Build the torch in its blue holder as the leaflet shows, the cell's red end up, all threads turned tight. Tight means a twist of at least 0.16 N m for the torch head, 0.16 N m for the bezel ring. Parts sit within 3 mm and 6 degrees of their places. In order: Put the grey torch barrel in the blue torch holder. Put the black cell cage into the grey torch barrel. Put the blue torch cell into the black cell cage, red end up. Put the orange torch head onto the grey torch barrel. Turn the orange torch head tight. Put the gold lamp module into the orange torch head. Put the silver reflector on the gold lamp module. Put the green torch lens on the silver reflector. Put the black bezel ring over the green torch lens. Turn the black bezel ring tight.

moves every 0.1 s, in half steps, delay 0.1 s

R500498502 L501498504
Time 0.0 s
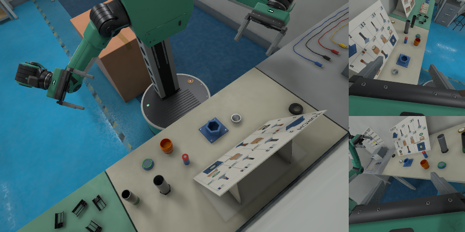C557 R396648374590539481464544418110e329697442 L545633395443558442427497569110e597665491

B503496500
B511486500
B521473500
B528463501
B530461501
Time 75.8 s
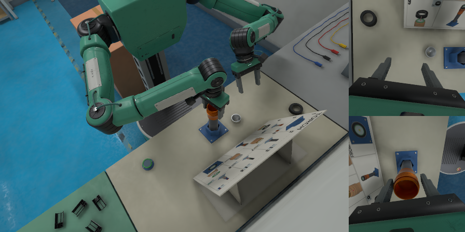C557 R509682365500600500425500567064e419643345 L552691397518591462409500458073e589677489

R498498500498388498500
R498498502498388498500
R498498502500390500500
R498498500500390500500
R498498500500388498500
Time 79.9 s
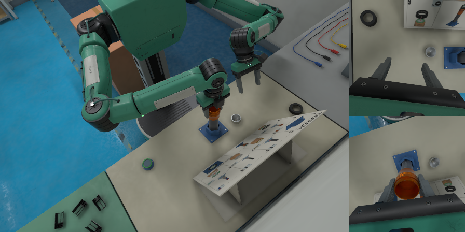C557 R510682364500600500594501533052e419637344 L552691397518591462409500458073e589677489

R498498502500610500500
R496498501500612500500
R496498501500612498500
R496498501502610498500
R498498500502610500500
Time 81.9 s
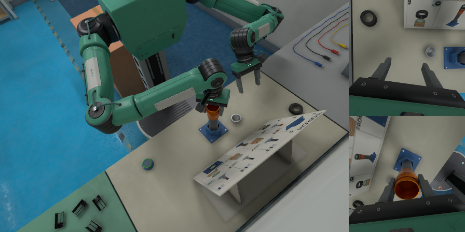C557 R509683364500600500414500551052e419642345 L552691397518591462409500458073e589677489

R498498502502588500500
R498498502500546500500
hold
hold
hold
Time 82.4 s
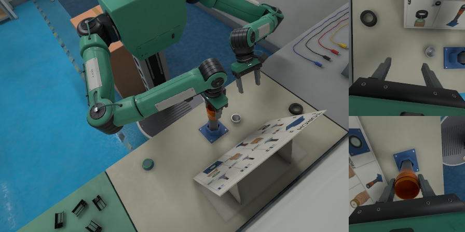C557 R510683365500600500449500586052e420643345 L552691397518591462409500458073e589677489

R496498501500500500512
hold
R498498500
hold
R498498500500476500500
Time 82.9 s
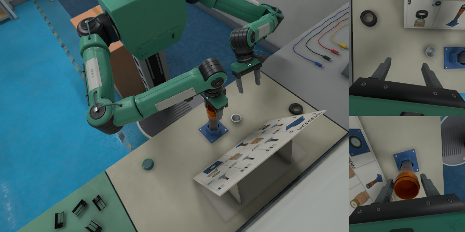C557 R510683365500600500449500586064e420643345 L552691397518591462409500458073e589677489

R498498500500434500500
R498498500500402500500
R496498503500390498500
R496498503500388498500
R498498500498388498500
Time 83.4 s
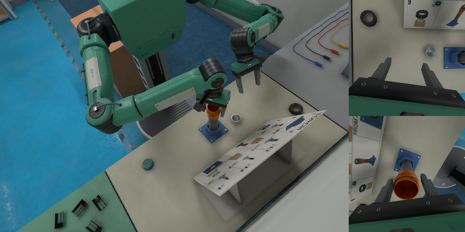C557 R509683365500600500403500523064e419642345 L552691397518591462409500458073e589677489

R498498500498390500500
R498498500498388500500
R498498500500388500500
R498498500500390498500
R496498501500390498500
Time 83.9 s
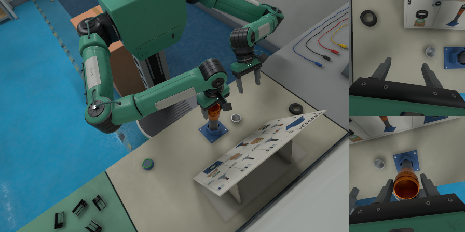C557 R510683364500600500429500430064e419640345 L552691397518591462409500458073e589677489

R496498503500390498500
R498498502498388500500
R498498502498388500500
R498498500500390500500
R498498500500390498500
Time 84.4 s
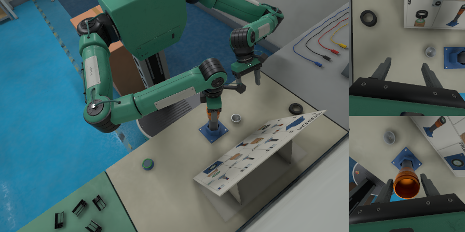C557 R510683365500600500511500401064e419639345 L552691397518591462409500458073e589677489

R498498500500388498500
R498498500498388500500
R498498500498388500500
R498498502500390500500
R496498503500390500500
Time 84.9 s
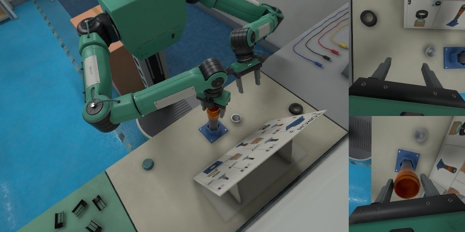C557 R510683365500600500594500465064e419638344 L552691397518591462409500458073e589677489

R496498501500390498500
R498498500500388498500
R498498500498388500500
R498498502498390500500
R498498502500390500500
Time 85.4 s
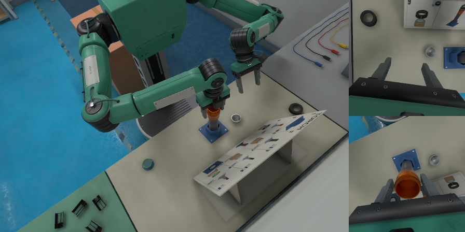C557 R509683364500600500586500552064e419637344 L552691397518591462409500458073e589677489

R498498500500390500500
R498498500500388498500
R498498500500412498500
R496498501498456500500
R498498500498488500500
